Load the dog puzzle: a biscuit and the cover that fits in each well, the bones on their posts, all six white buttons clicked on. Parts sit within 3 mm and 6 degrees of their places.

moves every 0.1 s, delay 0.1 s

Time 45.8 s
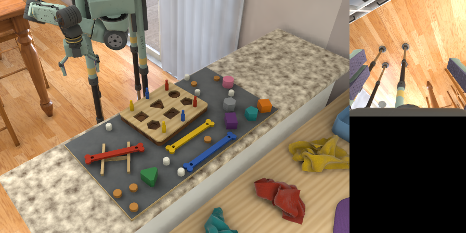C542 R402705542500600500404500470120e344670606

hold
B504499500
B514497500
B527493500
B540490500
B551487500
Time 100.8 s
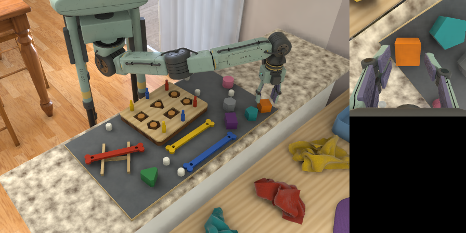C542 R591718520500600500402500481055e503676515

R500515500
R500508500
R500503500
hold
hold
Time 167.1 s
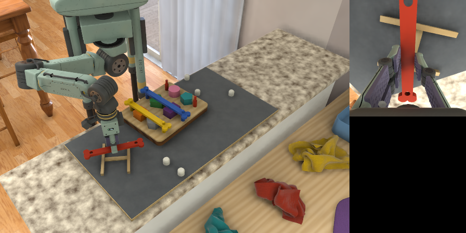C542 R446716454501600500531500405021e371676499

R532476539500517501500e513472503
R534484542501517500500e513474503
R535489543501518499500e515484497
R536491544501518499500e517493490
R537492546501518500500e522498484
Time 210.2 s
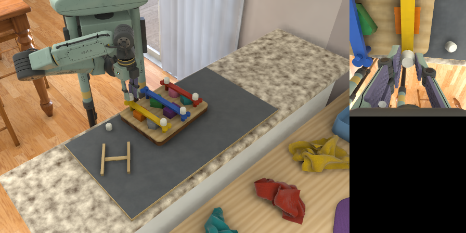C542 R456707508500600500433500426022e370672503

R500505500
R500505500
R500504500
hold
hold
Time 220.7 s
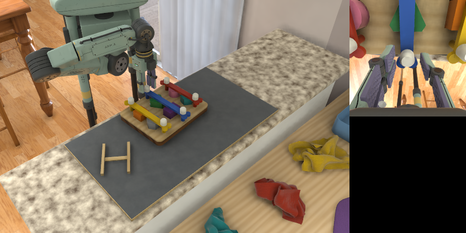C542 R470710527500600499433500426044e387664493

R500494500
R500482500
R500468500
R500455500e505484508
R500449500e506481509
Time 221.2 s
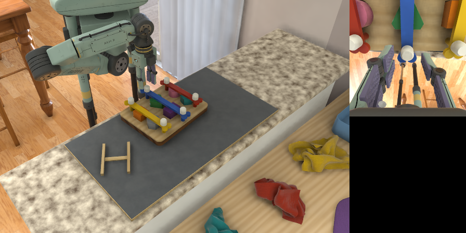C542 R470703527500600500433500426044e388662494

R500451500e508481509
R500459500e508483507
R500469500e506488505
R500482500e504492503
R500493500e502497501
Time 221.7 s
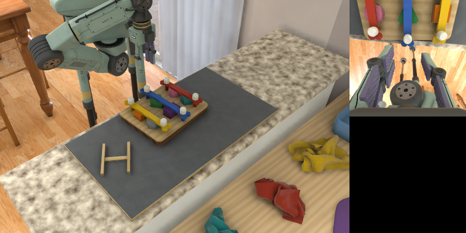C542 R470679527500600500433500426044e391653498

Re501499500
hold
hold
hold
hold
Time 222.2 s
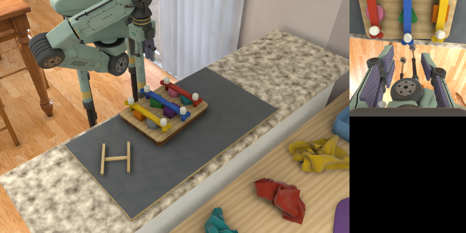C542 R470677527500600500433500426044e392652498

hold
hold
hold
hold
hold
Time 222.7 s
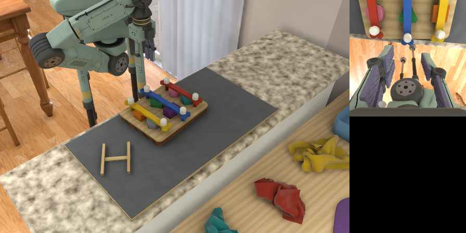C542 R470678527500600499433500426044e392652498

done
